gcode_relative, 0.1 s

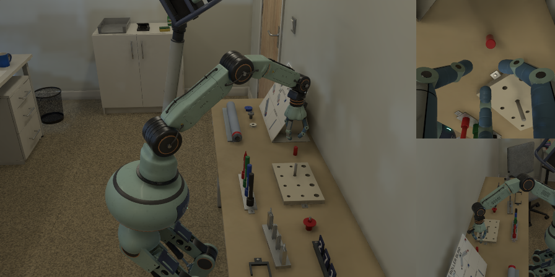R 422 423 894, 0 -1 -100, 62 -79 0, 41, tips 0 -28 146, 24 14 147, -25 14 147. Base. Camera 484 -1245 1793, -23 84 -49, 97 26 -1

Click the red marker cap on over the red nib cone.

G91 G1 X3.8 Y5.3 Z-12.6
